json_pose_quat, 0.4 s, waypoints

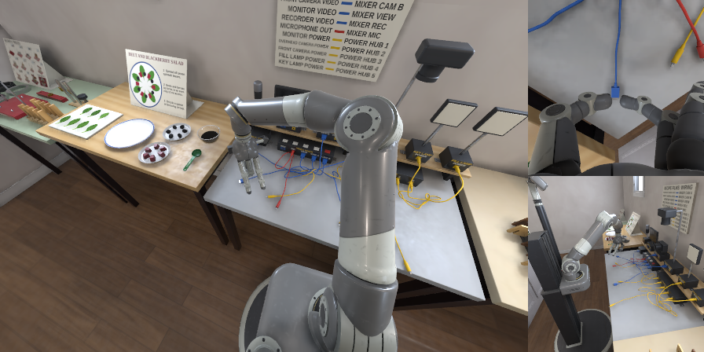R 498 395 74, -4 -3 -100, -80 -60 5, 11, tips 0 -18 158, 30 124 158, 0 16 160, -30 124 157. Base. Head 16 52. Camera 12 178 701, 59 17 -79, 28 -96 0
{"arm": {"position": [0.498, 0.395, 0.074], "rotation": [0.020, 0.893, -0.449, -0.010], "gripper": 0.011, "thumb": [0.000, -0.018, 0.158], "index": [0.030, 0.124, 0.158], "middle": [0.000, 0.016, 0.160], "ring": [-0.030, 0.124, 0.157]}, "base": [0.000, 0.000, 0.000], "head": [0.281, 0.906]}

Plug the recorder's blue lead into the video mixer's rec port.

{"arm": {"position": [0.497, 0.393, 0.004], "rotation": [0.021, 0.894, -0.447, -0.010], "index": [0.030, 0.126, 0.156], "middle": [0.000, 0.017, 0.160], "ring": [-0.030, 0.125, 0.157]}, "head": [0.282, 0.906]}
